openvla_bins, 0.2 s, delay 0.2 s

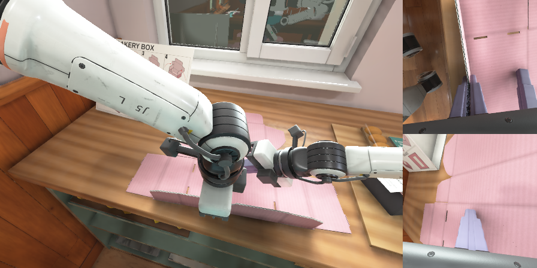R 83 102 550, -61 20 77, 66 66 35, 0. L 35 164 426, 3 64 77, 19 -76 62, 3. Base. Camera 455, 0 -75 -66

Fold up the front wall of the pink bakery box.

131 119 120 128 128 128 1 128 128 128 127 128 128 0 128 128 128
